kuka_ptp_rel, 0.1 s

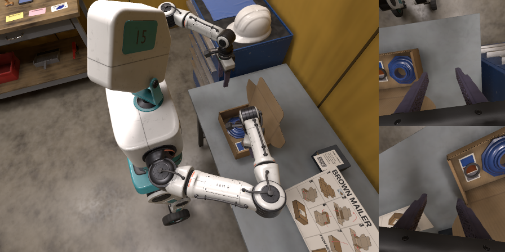R joints 99 38 -101 116 80 -88 113, 450 -172 975, 23 -15 -96, 57 82 0, 66. L joints 104 49 -101 104 99 -86 53, 458 224 1002, 1 -2 -100, 2 100 -2, 61. Torso joints 400. Base. Camera 89 -484 1928, 11 48 -87, 95 -32 -6

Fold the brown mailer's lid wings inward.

R: PTP_REL {A1 0.20, A2 0.57, A3 1.05, A4 -1.07, A5 0.93, A6 0.95, A7 -4.99}
R: GRIP(106.3)
L: PTP_REL {A1 -0.14, A2 -1.29, A3 0.68, A4 -1.20, A5 0.21, A6 0.34, A7 -0.66}
L: GRIP(95.1)
